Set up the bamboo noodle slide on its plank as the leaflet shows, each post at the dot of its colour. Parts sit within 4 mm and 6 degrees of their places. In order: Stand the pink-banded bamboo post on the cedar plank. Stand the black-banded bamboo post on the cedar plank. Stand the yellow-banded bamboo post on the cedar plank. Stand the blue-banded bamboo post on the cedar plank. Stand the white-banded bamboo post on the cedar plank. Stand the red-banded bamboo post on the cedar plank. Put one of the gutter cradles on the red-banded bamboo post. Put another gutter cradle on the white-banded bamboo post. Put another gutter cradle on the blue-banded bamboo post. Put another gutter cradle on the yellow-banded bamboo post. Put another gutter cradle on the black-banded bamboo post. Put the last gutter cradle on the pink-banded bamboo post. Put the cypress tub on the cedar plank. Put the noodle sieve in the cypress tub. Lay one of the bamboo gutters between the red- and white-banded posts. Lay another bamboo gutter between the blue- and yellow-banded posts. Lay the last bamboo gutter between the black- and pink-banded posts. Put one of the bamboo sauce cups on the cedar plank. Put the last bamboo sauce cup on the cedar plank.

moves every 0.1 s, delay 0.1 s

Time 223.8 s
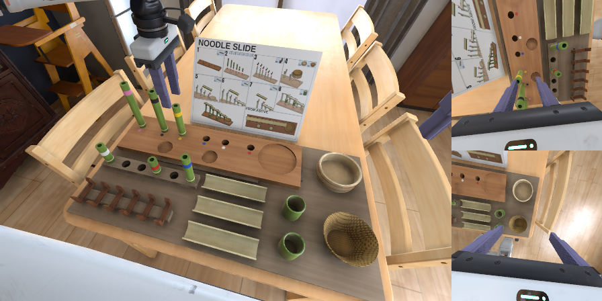C551 R589554294500600500597500476128e625505232 L462587359500600501474501403050e406512307 E514552

L511504451e484495490
L512516453e489501494
L513525457e494505498
L514534463e500509503
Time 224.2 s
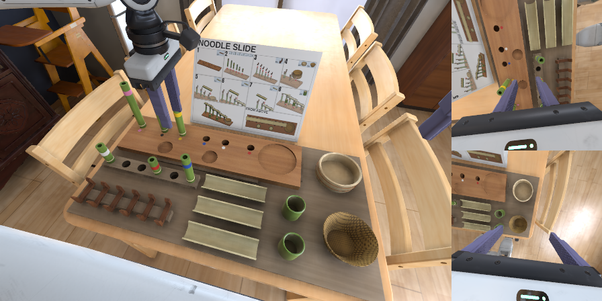C551 R589554294500600500597500475128e625505232 L467590339500600501474501403050e401512304 E514552

L514539470e504510506
L511541480
L508539488
L504531494
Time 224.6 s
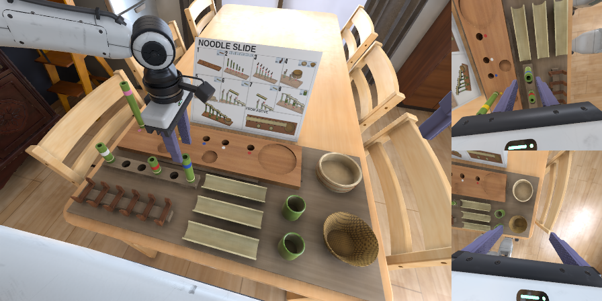C551 R589554294500600500597500475128e625505232 L472607327499600500474500403050e404518307 E514552

L501522498
L500516500
L500511501
L500505501
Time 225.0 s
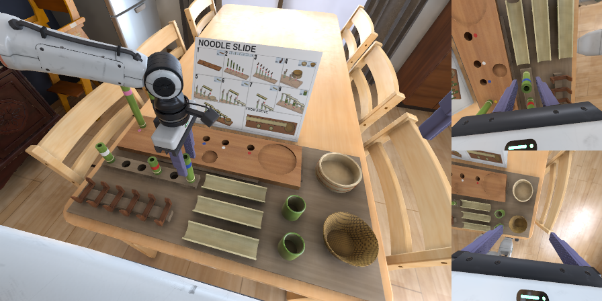C551 R589554294500600500597500476128e625505231 L473616326500600500474500403050e405522308 E514552

L500501500
L500500500
hold
L500500500500500500460
L500500500500500500460
L500500500500500500460
hold
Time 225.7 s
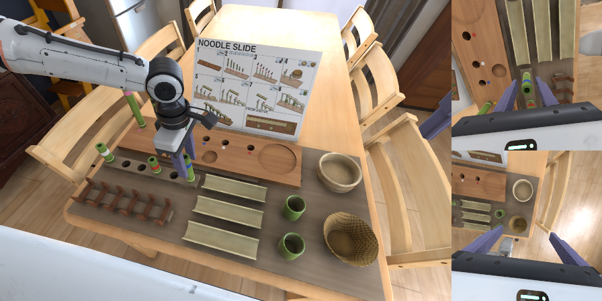C551 R589554294500600500597500476128e625505231 L473617326500600500474500403050e405522309 E514552

hold
L500500500500500500471
L500498500
L500487500
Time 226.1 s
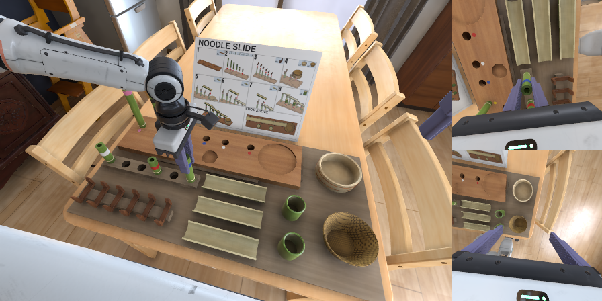C551 R589554294500600500597500475128e625505231 L473617326500600500474500403024e405522308 E514552

L500475502e498486496
L502475511
L505481522
L508486533
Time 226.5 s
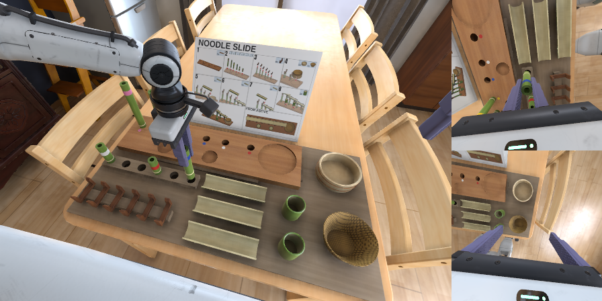C551 R589554294500600500597500475128e625505232 L473608330500600500474500403024e406517308 E514552

L510490541
L511493544
L511495545e526503510
L510497545e528502509
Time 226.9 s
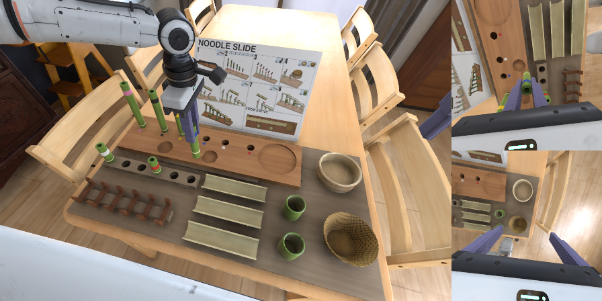C551 R589554294500600500597500475128e625505231 L478604348500600498474498403024e416519312 E514552

L510500543
L508506537
L506511528
L503513515
